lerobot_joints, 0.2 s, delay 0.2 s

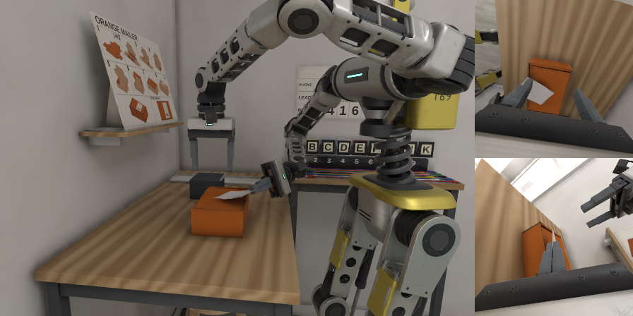R joints 19 52 -81 123 114 39 -150, 358 -62 107, 80 58 -17, 31 -15 94, 0. L joints 109 6 -123 78 -59 63 -47, 479 1 195, -2 -7 -100, 96 -27 0, 80. Torso joints 469. Base. Camera 505 743 349, -12 -98 -18, -99 12 1
{"right_j1.pos": 18.7, "right_j2.pos": 52.3, "right_j3.pos": -80.5, "right_j4.pos": 122.8, "right_j5.pos": 114.2, "right_j6.pos": 39.2, "right_j7.pos": -150.0, "right_grip.pos": 0, "left_j1.pos": 109.4, "left_j2.pos": 6.2, "left_j3.pos": -123.1, "left_j4.pos": 78.1, "left_j5.pos": -59.4, "left_j6.pos": 63.2, "left_j7.pos": -47.0, "left_grip.pos": 73, "t1.pos": 469.3, "forward.pos": 0.0, "left.pos": 0.0, "turn_left.pos": 0.0}

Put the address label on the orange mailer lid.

{"right_j1.pos": 23.1, "right_j2.pos": 61.0, "right_j3.pos": -74.6, "right_j4.pos": 129.2, "right_j5.pos": 130.4, "right_j6.pos": 25.4, "right_j7.pos": -128.7, "right_grip.pos": 0, "left_j1.pos": 109.4, "left_j2.pos": 6.2, "left_j3.pos": -123.1, "left_j4.pos": 78.1, "left_j5.pos": -59.4, "left_j6.pos": 63.2, "left_j7.pos": -47.0, "left_grip.pos": 73, "t1.pos": 469.3, "forward.pos": -0.1, "left.pos": 0.0, "turn_left.pos": 0.0}
